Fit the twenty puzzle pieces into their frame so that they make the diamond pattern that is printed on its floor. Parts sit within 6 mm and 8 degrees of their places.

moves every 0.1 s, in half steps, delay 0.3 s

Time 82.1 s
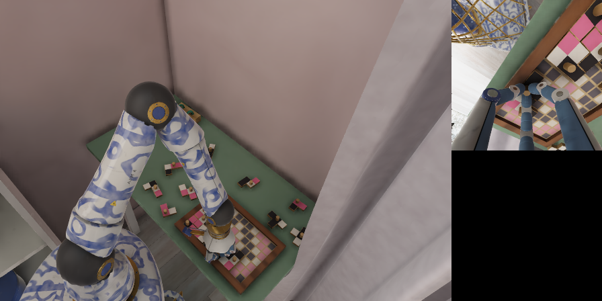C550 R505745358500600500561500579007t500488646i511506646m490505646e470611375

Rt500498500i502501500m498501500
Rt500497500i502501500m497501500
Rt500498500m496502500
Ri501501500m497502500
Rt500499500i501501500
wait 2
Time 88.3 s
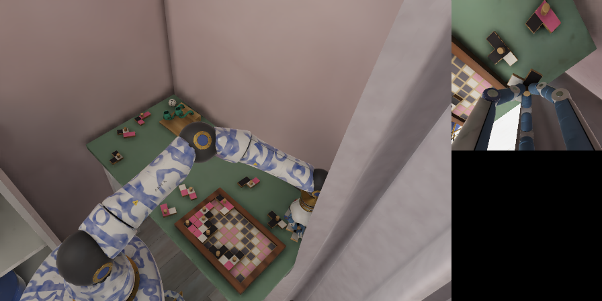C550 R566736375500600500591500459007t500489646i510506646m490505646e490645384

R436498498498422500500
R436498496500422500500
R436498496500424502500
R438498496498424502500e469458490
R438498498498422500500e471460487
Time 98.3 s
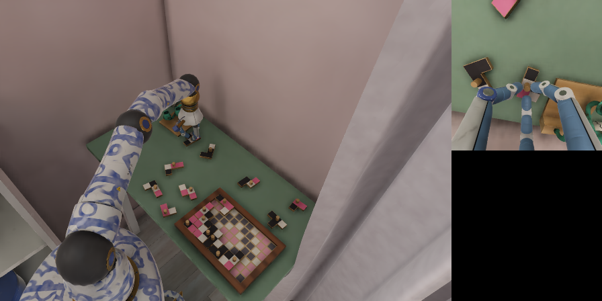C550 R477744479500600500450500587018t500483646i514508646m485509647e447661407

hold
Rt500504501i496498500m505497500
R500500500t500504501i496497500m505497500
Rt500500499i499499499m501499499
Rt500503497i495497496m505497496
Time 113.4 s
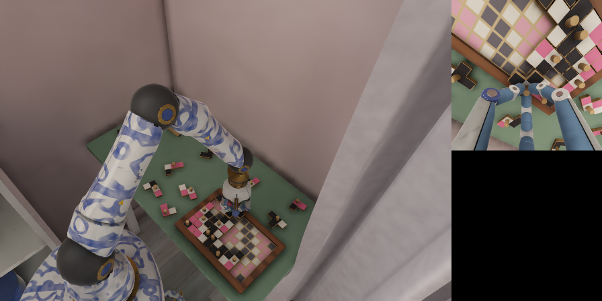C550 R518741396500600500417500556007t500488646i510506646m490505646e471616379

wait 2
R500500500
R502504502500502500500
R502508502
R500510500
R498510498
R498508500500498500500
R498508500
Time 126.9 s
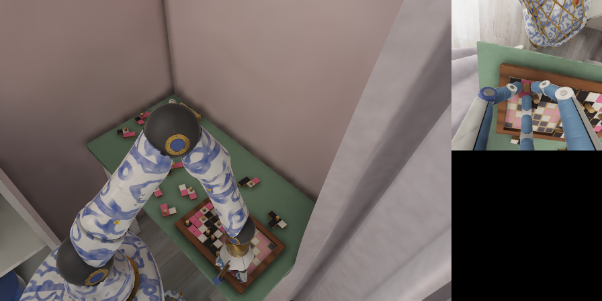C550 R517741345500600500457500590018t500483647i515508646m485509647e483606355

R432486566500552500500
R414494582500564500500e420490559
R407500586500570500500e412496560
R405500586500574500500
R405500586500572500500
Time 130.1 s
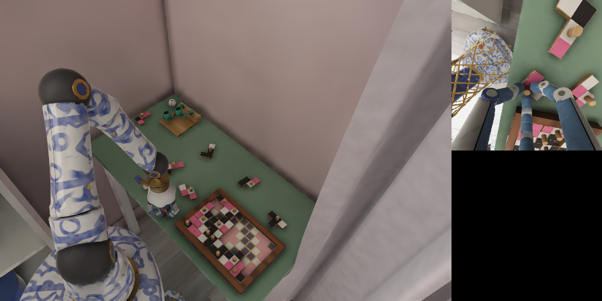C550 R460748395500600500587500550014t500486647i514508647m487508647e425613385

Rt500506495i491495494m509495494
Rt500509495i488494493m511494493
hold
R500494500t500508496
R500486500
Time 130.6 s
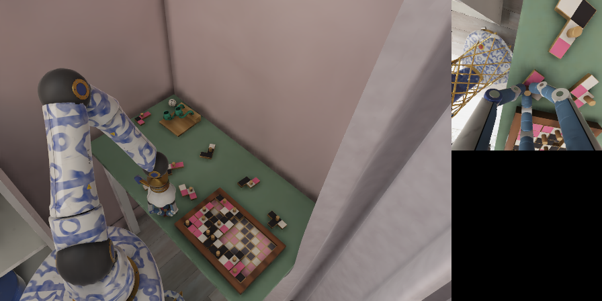C550 R460748395500600500587500550007t500489647i511506647m490506647e425612385

R504472497500496500500i489494494
R513462491500490500500
R531452480500476500500
R551452468500460500500
R574468453500442500500
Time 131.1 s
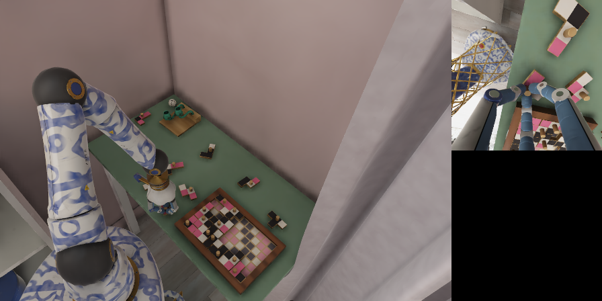C550 R461743395500600500586500552007t500490646i511506646m490506647e424610383

R592490439498428500500
R601500435498420500500e597494487
R601500435500418500500e596498481
R599500434500418498500
R599500434500418498500
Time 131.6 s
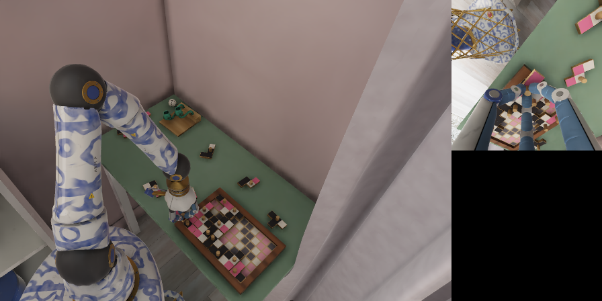C550 R479736383499600500550500587007t500490646i511506646m490506647e439602375

R599500436500418498500
R599500434500418498500
R599500434500420500500
R597500436500422500500
R583500445500432498500e557516466
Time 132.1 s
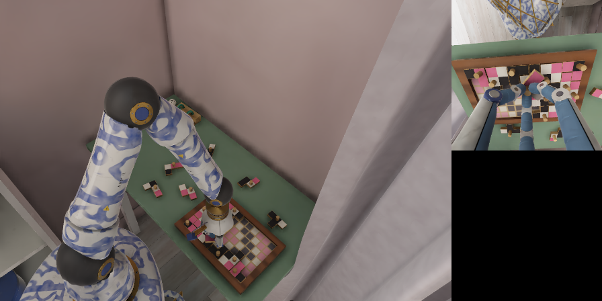C550 R503736367500600501482499598007t500490646i511506646m490506647e465602366

R563502457500448498500e540514476
R541508471500466498500
R525516483500478498500
R511524494
R504526499e524514487
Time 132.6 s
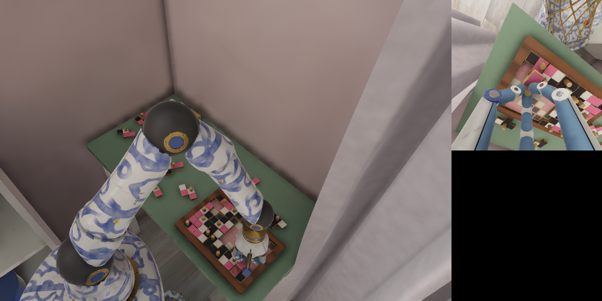C550 R527736352499600500426499567007t500490646i511506646m490506647e483606356

R500518500
R500508500500500500500
hold
hold
hold
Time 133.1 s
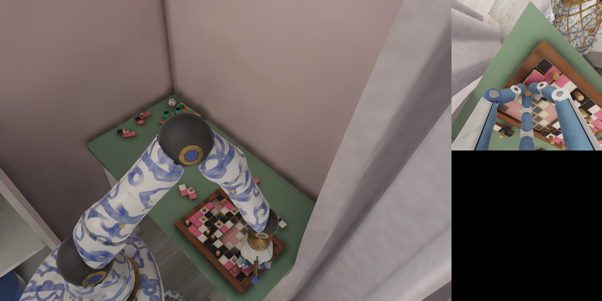C550 R530741349500600500420500559007t500490646i511506646m490506647e489609353

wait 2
R502500500500502500500
R502502500500506500500
R502508500
R500510500
R498510498
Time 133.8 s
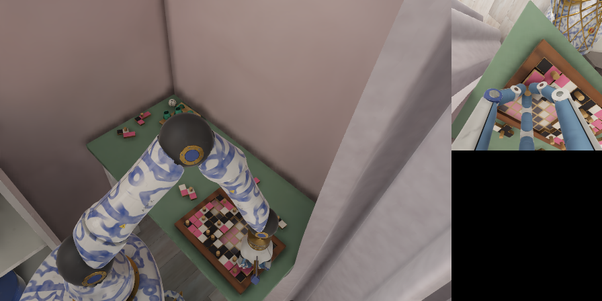C550 R531742350500600500420500560007t500490646i511506646m490506647e489610353

R495508497500502500500
R497508496
R500506498
R500504500
hold
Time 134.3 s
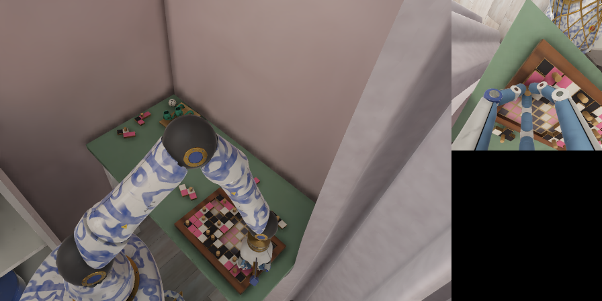C550 R530744349500600500421500562007t500490646i511506646m490506647e491611353

hold
Rt500505497i492496496m508496495
Rt500502499i497499499m503498499
Rt500499500i501500500m499500500
Rt500499500i501501500m499501500
Rt500498500i502501500m498501500
Rt500498500i502501500m498501500
Rt500496500i503502500m497502500
Rt500496500m497502500
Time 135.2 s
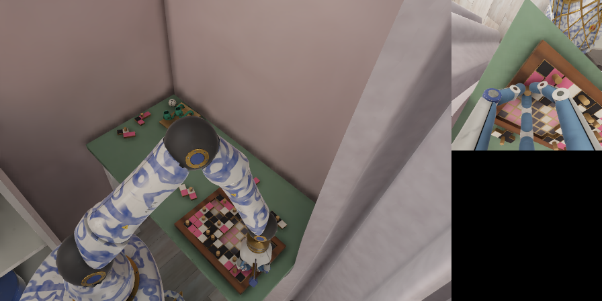C550 R530745349500600500422500562011t500488647i513507647m488507647e491612353

Ri501501500
hold
Rt500499500
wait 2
R500494500
R500488500
R500482500
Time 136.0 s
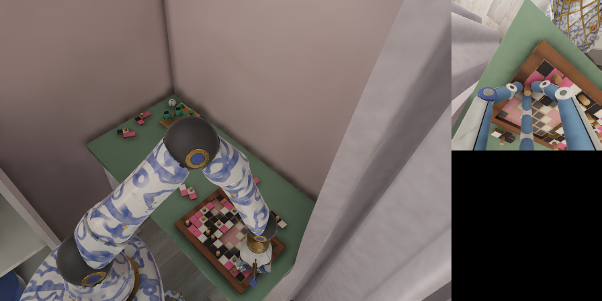C550 R530745349500600500422500562019t500483647i515509647m485509647e491612353

R500480500
R499486504
R497492515
R490488534500498500500
R483482556500496500500
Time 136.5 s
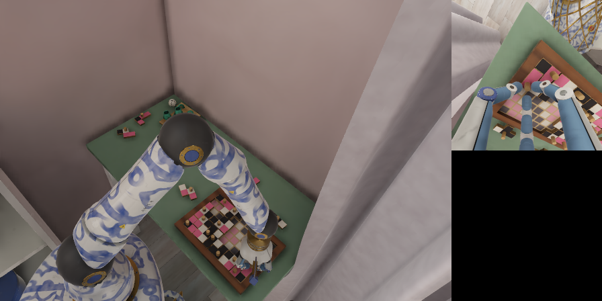C550 R530741349500600500422500562019t500483647i515509647m485509647e489610353

R473486583500494500500
R470496604500494500500
R467500612500494500500
R465500613500494500500e459512559
R465500613502494500500e457516559
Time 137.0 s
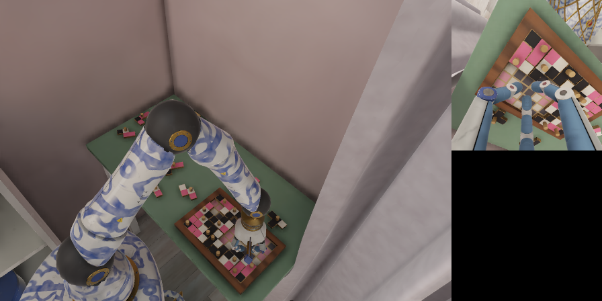C550 R527738361500600500420500560019t500483647i515509647m485509647e483608359

R465500613502494500500
R465500613500494500500
R465500613500494500500
R465500611502492502500
R465500613502492502500
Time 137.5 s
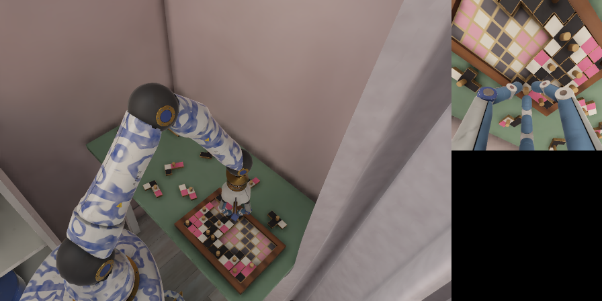C550 R516738395500600500417501555019t500483647i515509647m485509647e472611374

R467500612502494500500
R465502613500494500500e468542545
R465500611500494500500e470546545
R467500611502494500500e477548539
R466500609502494500500e483554536
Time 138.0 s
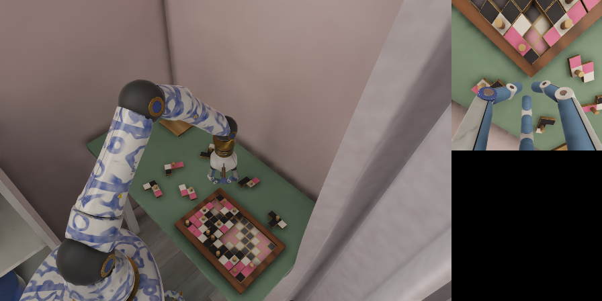C550 R507738426500600499413500550019t500483647i515509647m485509647e463619387

R468502608502494502500e484562534
R471502593502494502500e494560530
R477502572502496500500
R487506547502498500500
R493512528502498500500
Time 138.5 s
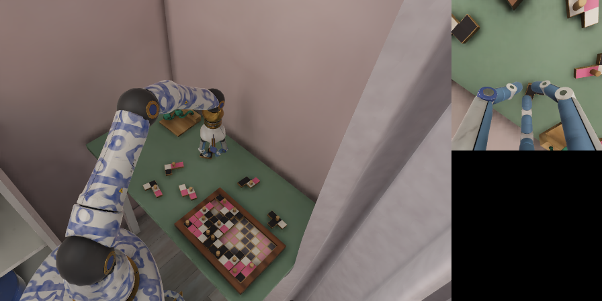C550 R498738455500600499410500545019t500483647i515509647m485509647e456635398

R498516513
R499518504
R500514500
hold
hold
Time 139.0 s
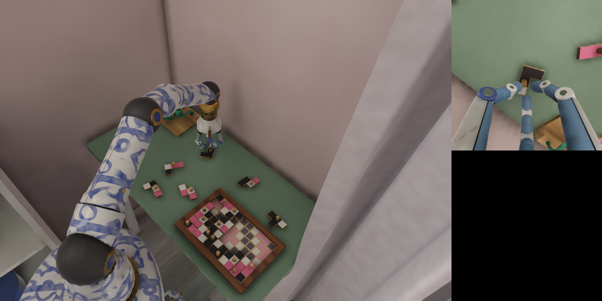C550 R495741465500600499410501543019t500483647i515509647m485509647e456645402

hold
R500500500
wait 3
R506500501
R513502502
R508506500
R502512500
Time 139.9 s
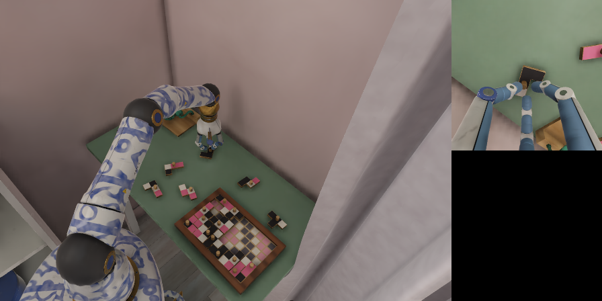C550 R495743465500600500410500543019t500483647i515509647m485509647e457646402

R500518500
R502520500
R500514500
R500508500t500503500i497499500m503498500
R500504500t500505500i495497500m505497500
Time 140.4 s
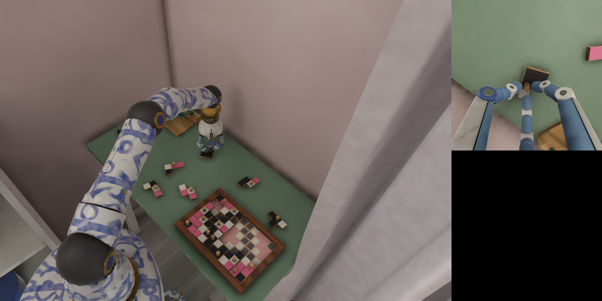C550 R496745465500600500410500543019t500483647i515509647m485509647e458649403

Rt500505500
Rt500505500i495497500m505497500
Rt500505500i495497500m505497500
Rt500502499i496498498m504498498
Rt500505497i492495495m508495495
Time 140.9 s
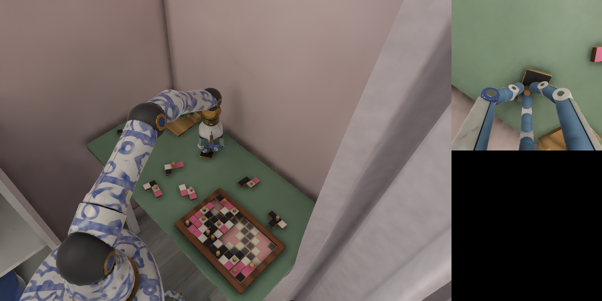C550 R497748465500600500410500543011t500487647i512507647m488507647e458650403

Rt500508495i488493492m511493492
Ri489494493m511494493
R500494500
R500486498m510495494
R503472493500504500500
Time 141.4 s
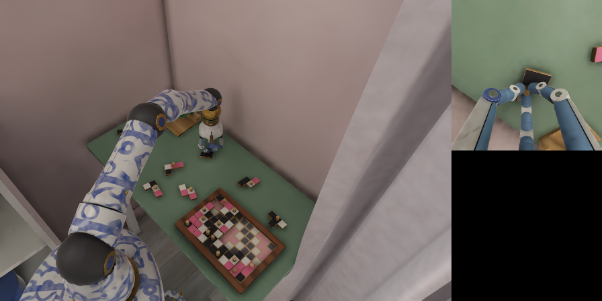C550 R497748465500600500410500543007t500488647i510505647m490505647e458650403

R505460485500508500500
R511452465500520500500
R517452444500534500500
R526468415500548500500
R532488396498560500500e490438471
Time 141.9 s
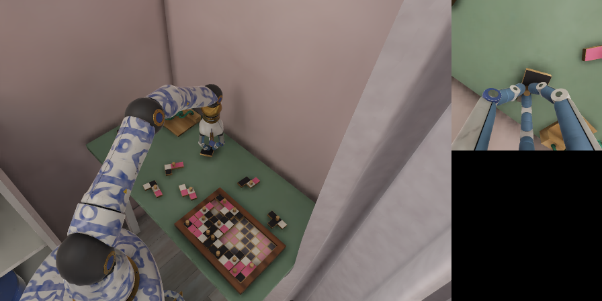C550 R497741463500600500412500547007t500489646i510506647m490505646e458645402

R535498387498566500500e495450474
R534498385498568500500e501454473
R538498382498568500500e507460472
R536500385498566500500e511468473
R536500385498566500500e513472475
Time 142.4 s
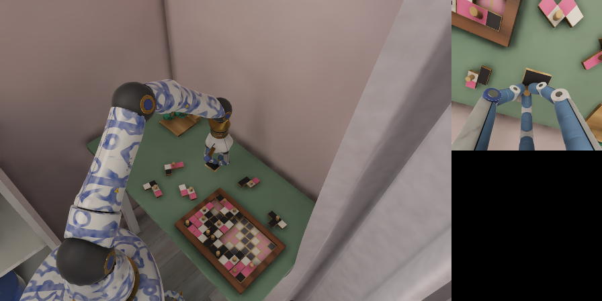C550 R505736437500600501447500585007t500489646i510506647m490505646e456627394

R536498385498568500500
R536498385498568500500
R536500385498566500500
R538500382498568500500
R536500385498566500500e531496480
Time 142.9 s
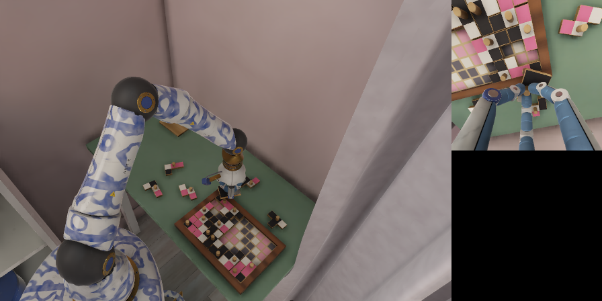C550 R515736405500600501508499600007t500489646i510506647m490505646e460617386

R536498383498566500500e533500481
R535498387498564500500e537502480
R530500402498556500500
R524502426498544498500
R517508450500530498500
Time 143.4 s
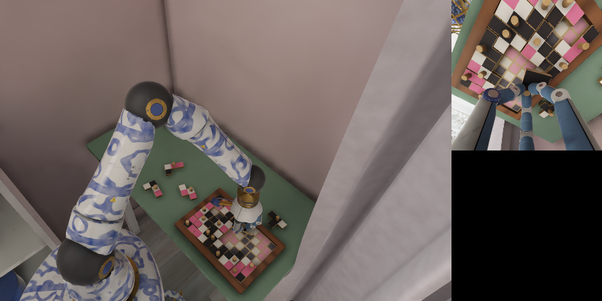C550 R525735374500600500566500575007t500489646i510506647m490505646e468614380

R510516469500516500500
R503524485
R499526496498502500500
R500518500
R500508502
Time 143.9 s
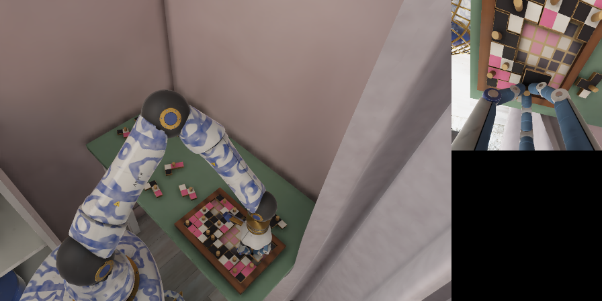C550 R530738358500600500586500552007t500489646i510506647m490505646e477616375

hold
hold
R500500500
hold
hold
R500500502
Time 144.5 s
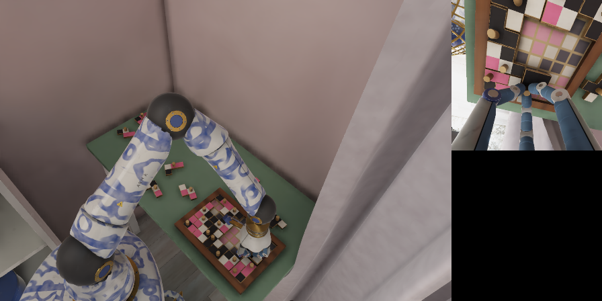C550 R530742358500600499586500551007t500489646i510506647m490505646e479618376

R498502502502502500500
R498508502
R500512500
R500512498
R499508496500498500500
R499506496
R500506498
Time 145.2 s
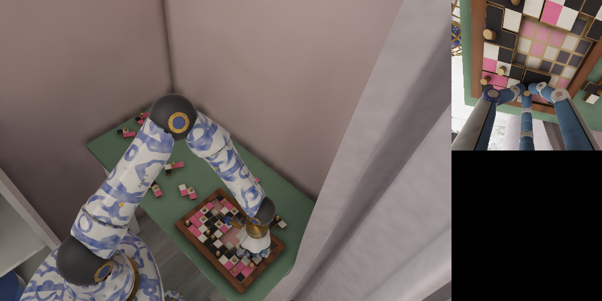C550 R530744359500600500586500551007t500489646i510506647m490505646e480619376

R500504500
hold
hold
Rt500504498i495497497m505498497
Rt500499500i499500500m501500500
